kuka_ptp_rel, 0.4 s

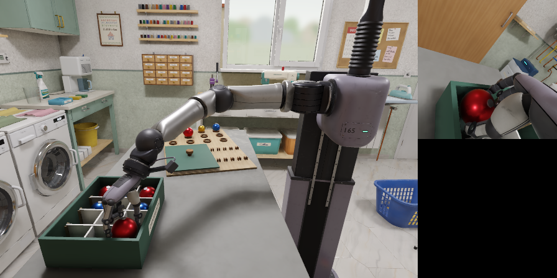R joints 88 84 74 61 -74 -29 8, 498 -600 957, 23 13 -96, 82 -56 12, 35, tips 13 7 105, 13 71 106, 5 36 58, -8 35 51. Torso joints 823. Base. Camera 876 -353 1315, -93 -14 -34, -16 99 2

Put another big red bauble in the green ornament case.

PTP_REL {A1 -1.31, A2 -0.78, A3 -0.90, A4 -1.00, A5 2.83, A6 1.68, A7 -1.86}
GRIP(34.7)
SET_thumb({thumb_x -0.5, thumb_y -5.0, thumb_z 0.1})
SET_index({index_x 0.5, index_y 4.5, index_z 0.0})
